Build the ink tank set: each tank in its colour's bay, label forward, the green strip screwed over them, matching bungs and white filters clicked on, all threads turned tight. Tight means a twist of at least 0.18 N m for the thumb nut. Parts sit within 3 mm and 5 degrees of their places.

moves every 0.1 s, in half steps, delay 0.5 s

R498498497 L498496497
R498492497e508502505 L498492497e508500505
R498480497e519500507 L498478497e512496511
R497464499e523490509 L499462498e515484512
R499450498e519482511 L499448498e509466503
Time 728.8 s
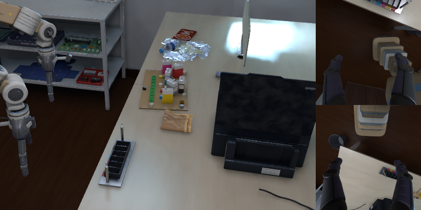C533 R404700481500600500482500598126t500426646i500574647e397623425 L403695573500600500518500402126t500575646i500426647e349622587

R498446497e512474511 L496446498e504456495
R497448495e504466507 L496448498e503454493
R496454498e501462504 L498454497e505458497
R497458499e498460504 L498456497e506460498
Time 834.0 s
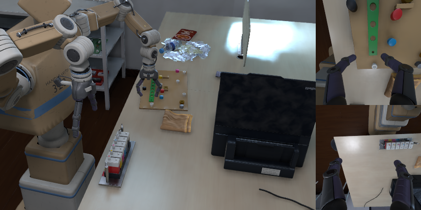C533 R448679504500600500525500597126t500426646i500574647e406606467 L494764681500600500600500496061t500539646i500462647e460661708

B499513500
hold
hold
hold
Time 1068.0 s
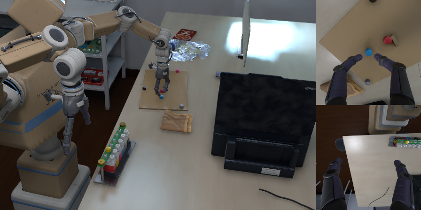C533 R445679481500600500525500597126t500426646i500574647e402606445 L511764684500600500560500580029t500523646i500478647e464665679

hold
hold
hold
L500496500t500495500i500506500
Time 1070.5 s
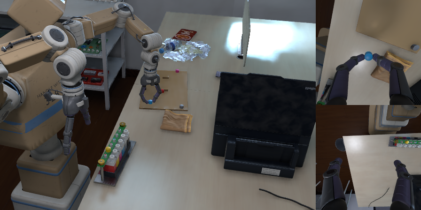C533 R445679481500600500525500597126t500426646i500574647e402606445 L495755647501600501596499528017t500518646i500484647e461660682

L455468398500554500500e555464405
L453470399500552500500e549462399
L455476401499550503500e539472391
L455482398499550503500
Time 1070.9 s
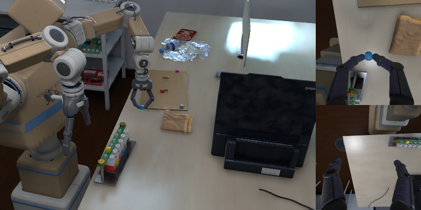C533 R445680481500600500525500597126t500426646i500574647e402606445 L486749626500600500599500488017t500518646i500484647e470657673

L456490395498548501500
L454496396498544501500
L455500398500540500500
L455500398500538500500
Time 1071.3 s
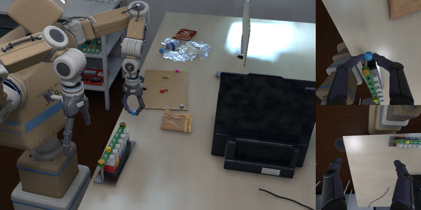C533 R445680481500600500525500597126t500426646i500574647e402606445 L477742604501600500587499452017t500518646i500484647e482650654

L462500415498532501500
L470500439498526501500e485496433
L484498468497516499500e492498465
L493498490e499502491
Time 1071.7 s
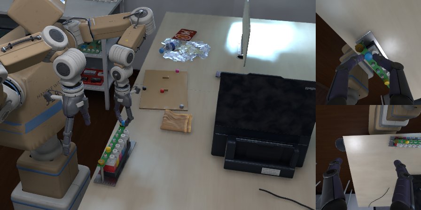C533 R445680481500600500525500597126t500426646i500574647e402606445 L468741582500600500566500425017t500518646i500484647e487647628

L498498501e502502503
R498498504 Le498498501
hold
hold
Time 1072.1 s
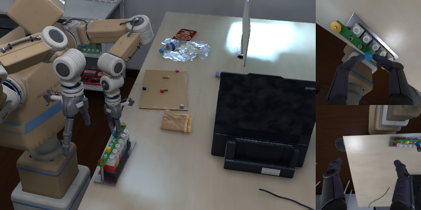C533 R445680481500600500525500597126t500426646i500574647e402607445 L461742566500600501548501412017t500518646i500484647e485648607

hold
hold
L499498506
L500500507
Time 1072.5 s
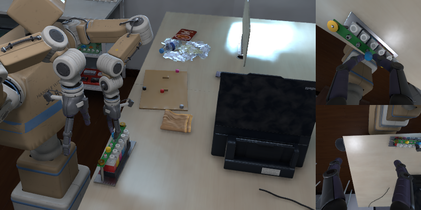C533 R445680481500600500525500597126t500426646i500574647e402606445 L461742565500600500547500412017t500518646i500484647e485647605

hold
hold
hold
hold
hold
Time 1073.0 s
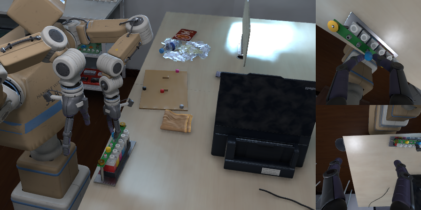C533 R445680481500600500525500597126t500426646i500574647e402606445 L461741565500600500547500412017t500518646i500484647e485647606

hold
L497506502
L495512503
L495514503
L497512502
L498512501
L499510503
L498508504
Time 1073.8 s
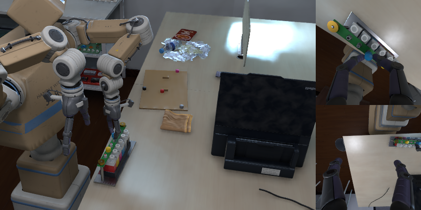C533 R445680481500600500525500597126t500426646i500574647e402606445 L461743566500600500547500412017t500518646i500484647e485648606

L499506503
L498502501
hold
hold
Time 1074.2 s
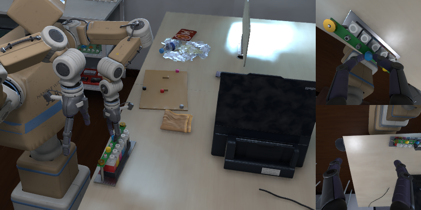C533 R445680481500600500525500597126t500426646i500574647e402606445 L460746566500600500547500412017t500518646i500484647e485651605

hold
Lt500498499i500502499
L499498503500498500500t500501500i500501500
Lt500502500i500498500
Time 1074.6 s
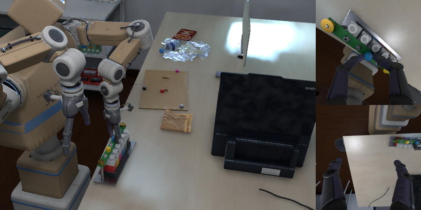C533 R445680481500600500525500597126t500426646i500574647e402606445 L460747566500600500547500412017t500518646i500484647e485652605

L498494504500496500500t500504500i500496500
L500474514500492500500t500505500i500495500
L505458530500488500500t500503500i500495500
L513466563500480500500
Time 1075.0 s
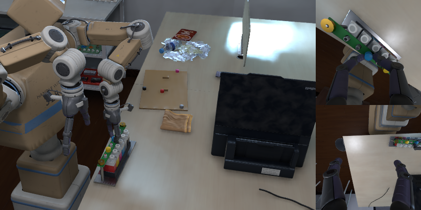C533 R445680481500600500525500597126t500426646i500574647e402606445 L460747566500600500547500412017t500518646i500484647e485652605

L518484591500472500500
L521496606500464500500
L521500606500460500500
L523502605500456500500
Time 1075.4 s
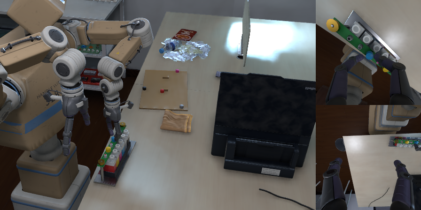C533 R445680481500600500525500597126t500426646i500574647e402606445 L461744568500600500551500414026t500522646i500480647e485651606

L522506603503452501500e479506618
L520520601503452501500e470516615
L519532600502450499500e460526612
L519540595502450499500
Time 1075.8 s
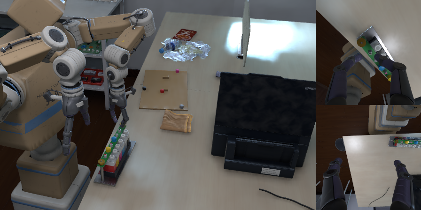C533 R445680481500600500525500597126t500426646i500574647e402606445 L465741587500600499569499428029t500523646i500478647e487648625

L519542595500450500500
L519544595500452500500
L519544595502454499500
L519542592502458499500
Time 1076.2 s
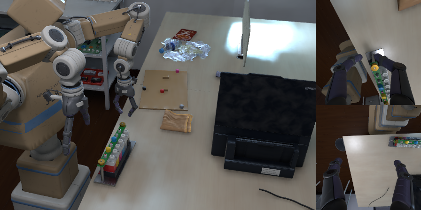C533 R445680481500600500525500597126t500426646i500574647e402606445 L470745608500600500590500456029t500523646i500478647e483650651

L519540588502460499500
L515534574502466499500
L512524554501472497500
L505512530501484497500
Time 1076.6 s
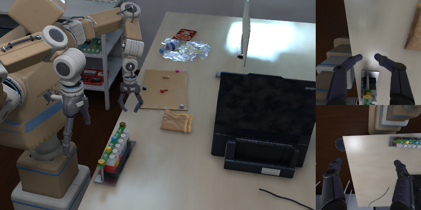C533 R445679481500600500525500597126t500426646i500574647e402606445 L474754629500600499600500491029t500523646i500478647e470658673

hold
L497498499
L499496498500500500500
hold
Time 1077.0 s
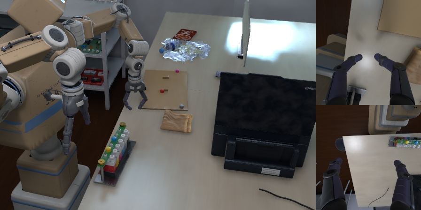C533 R445679481500600500525500597126t500426646i500574647e402606445 L478763646499600500598501518029t500523646i500478647e458663684

hold
hold
hold
L497496495
L496496493
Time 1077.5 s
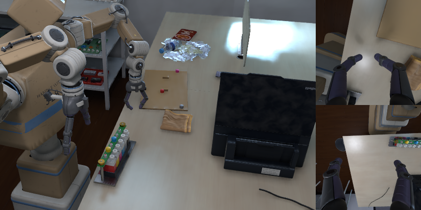C533 R445679481500600500525500597126t500426646i500574647e402606445 L479764649500600500597500523029t500523646i500478647e455663686

hold
hold
hold
B500504500
B499513500
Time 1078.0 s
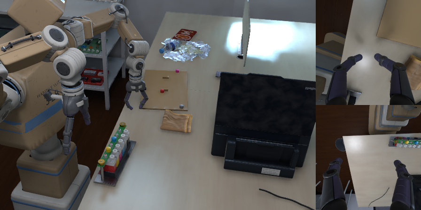C533 R445679481500600500525500597126t500426646i500574647e402606445 L479764648500600500597500523029t500523646i500478647e455663686

B497524500
B496535499
B495546499
B494553500
B493557500
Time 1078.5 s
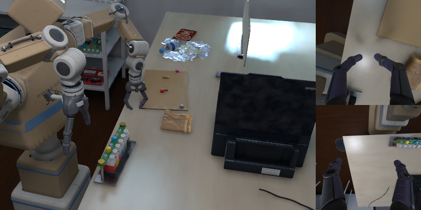C533 R445680481500600500525500597126t500426646i500574647e402606445 L479764648500600500597500523029t500523646i500478647e455663686

B493559499
B494558499
B494556500
B494550500
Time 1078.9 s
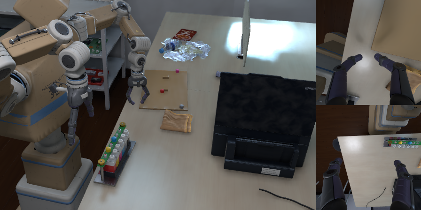C533 R446680495500600500525500597126t500426646i500574647e404606459 L481764662500600500597500523029t500523646i500478647e457663700

B495542500
B497531500
B498521500
hold
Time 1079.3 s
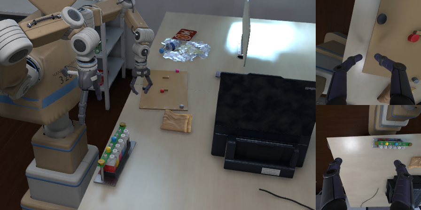C533 R450679520500600500525500597126t500426646i500574647e407606484 L485764687500600500597500523029t500523646i500478647e461663725

hold
hold
hold
hold
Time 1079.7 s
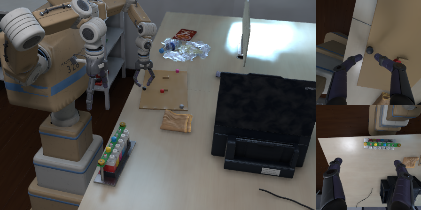C533 R452679539500600500525500597126t500426646i500574647e410607501 L487764705500600499597500523029t500523646i500478647e464663742

L498498501
hold
hold
hold
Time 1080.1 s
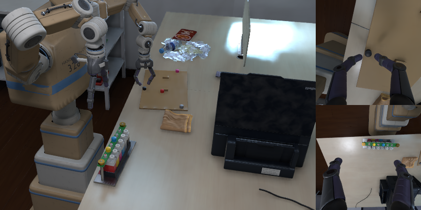C533 R453680540500600500525500597126t500426646i500574647e410607503 L487764707500600500597500523029t500523646i500478647e464663745

R496498498
hold
hold
hold
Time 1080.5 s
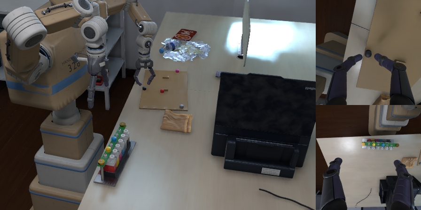C533 R453679540500600500525500597126t500426646i500574647e410606504 L488764707500600500597500523029t500523646i500478647e464663745

hold
L498498501
hold
hold
L497496499
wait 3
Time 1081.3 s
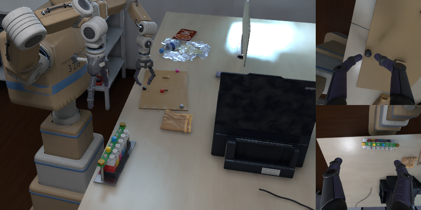C533 R453679540500600500525500597126t500426646i500574647e410606504 L488764707500600500597500523029t500523646i500478647e464663745

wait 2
L498512497
L499526496
L499526496
L499518498
L497508499
L497500499
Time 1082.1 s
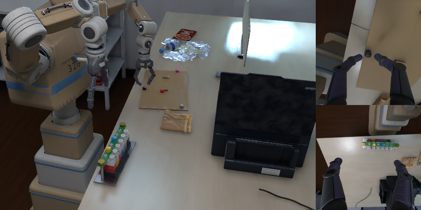C533 R453679540500600500525500597126t500426646i500574647e410606504 L488764707500600500597500523029t500523646i500478647e464663745

hold
hold
Lt500495500i500506500
L499496498500502500500
